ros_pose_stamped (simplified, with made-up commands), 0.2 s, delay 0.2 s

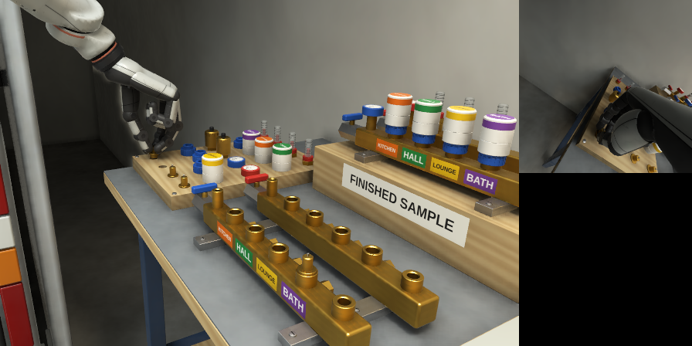R 603 186 921, -1 0 -100, 98 -19 -1, 0, tips 21 56 176, 34 79 179, 9 76 177, -14 58 82, -31 58 75. Base. Camera 153 -672 1202, 62 70 -34, 75 -66 2
pose: {position: {x: 0.6031, y: 0.1863, z: 0.9209}, orientation: {x: -0.772, y: -0.635, z: 0.004, w: 0.001}}
gripper: {position: 0.0000}
thumb: {thumb_x: 0.0211, thumb_y: 0.0562, thumb_z: 0.1759}
index: {index_x: 0.0339, index_y: 0.0787, index_z: 0.1785}
middle: {middle_x: 0.0088, middle_y: 0.0758, middle_z: 0.1769}
ring: {ring_x: -0.0139, ring_y: 0.0583, ring_z: 0.0823}
little: {little_x: -0.0306, little_y: 0.0584, little_z: 0.0749}
base: {forward: 0.0000, left: 0.0000, turn_left: 0.000}

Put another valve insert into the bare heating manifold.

pose: {position: {x: 0.5969, y: 0.1572, z: 0.9660}, orientation: {x: -0.772, y: -0.635, z: 0.004, w: 0.001}}
thumb: {thumb_x: 0.0221, thumb_y: 0.0639, thumb_z: 0.1740}
index: {index_x: 0.0332, index_y: 0.0734, index_z: 0.1760}
middle: {middle_x: 0.0089, middle_y: 0.0732, middle_z: 0.1754}
ring: {ring_x: -0.0150, ring_y: 0.0610, ring_z: 0.0787}
little: {little_x: -0.0306, little_y: 0.0595, little_z: 0.0719}
base: {forward: 0.0001, left: 0.0000, turn_left: -0.001}
